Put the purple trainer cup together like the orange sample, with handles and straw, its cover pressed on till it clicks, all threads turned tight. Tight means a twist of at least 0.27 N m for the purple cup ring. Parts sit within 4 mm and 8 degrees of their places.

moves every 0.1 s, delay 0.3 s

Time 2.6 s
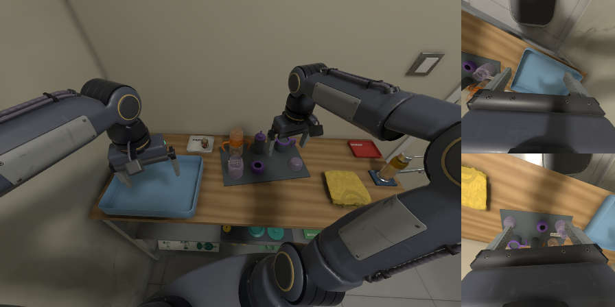C548 R543608352500600500405500468110e567534278 L449601319500600500405500468110e417534247

R509514527500496500500 L525526514499480483500
R512518534500494500500 L531531517498473477500
R514521538501492500500 L533532519498469474500
R514522539501490500500 L531529519499468474500
R514522540501488500500 L529526518499468473500
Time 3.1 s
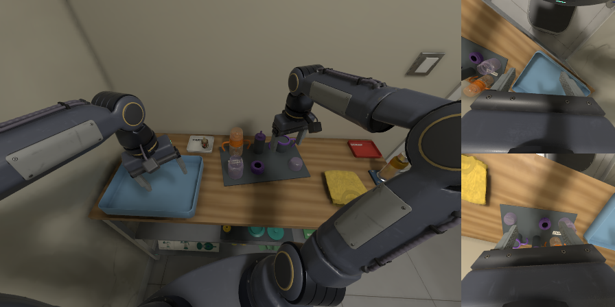C548 R546613360500600499406500465086e567535285 L456609323518598500416516449092e414536252

R514523540501488500500 L528526518499467472500
R513523540501488500500 L526524519499467473500
R513524539501488500500 L525524519499467473500
R513524539500488500500 L524523520499468473500
R513524537500489499500 L521524520499468474500
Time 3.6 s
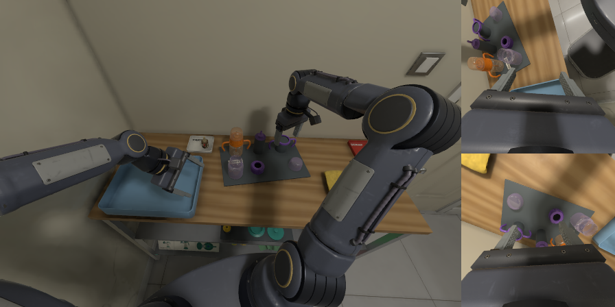C548 R553625382500600500415499447086e567543306 L472625333557580520472541413092e409540259

R511524535501490499500 L518524518498470476500e441581544
R510524532501492500500 L516522517498471477500e450596546
R510524528501494500500 L518520519500471476500e473598547
R510526526501495500500 L520524520500470475500e498594550
R507526522 L521528522499471475500e519591549
